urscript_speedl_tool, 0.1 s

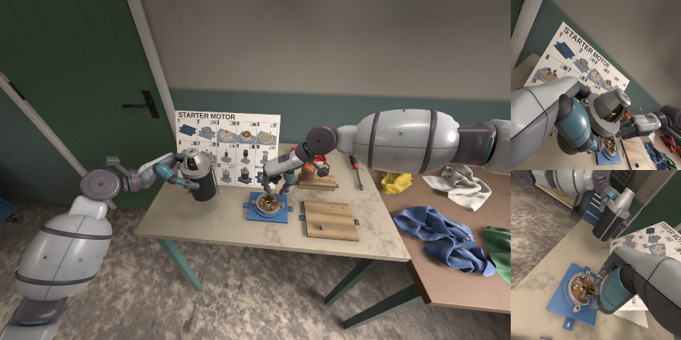R 73 518 444, -1 100 0, -98 -1 18, 13, tips 21 35 153, 23 81 155, 9 54 92. L -186 429 439, 95 30 -6, -4 -8 -100, 77, tips 13 -11 153, 32 -106 155, 8 -110 155. Base. Camera 609, 0 69 73, 100 0 0

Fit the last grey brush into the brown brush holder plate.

speedl(in_tool([0.009, -0.020, -0.002, 0.00, 0.00, 0.22]), a=5) # right
rq_move(227) # right
set_thumb([0.000, 0.000, 0.000]) # right
set_index([0.000, 0.000, 0.000]) # right
set_middle([0.000, 0.000, 0.000]) # right
speedl(in_tool([0.000, 0.000, 0.000, 0.00, 0.00, 0.00]), a=5) # left
rq_move(122) # left
set_thumb([0.000, 0.000, 0.000]) # left
set_index([0.000, 0.000, 0.000]) # left
set_middle([0.000, 0.000, 0.000]) # left
set_base([0.000, 0.000, 0.00])
